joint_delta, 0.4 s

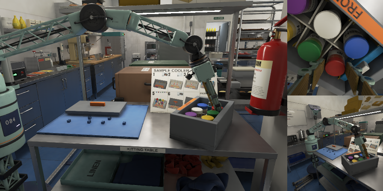R joints -5 70 41 -2 45 4, 1246 86 974, 41 0 -91, -3 100 -1, 60. Torso joints 200. Base. Camera 988 -861 1302, -12 95 -28, 99 12 -2

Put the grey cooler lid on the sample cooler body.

R492433589498509514500 B500500500
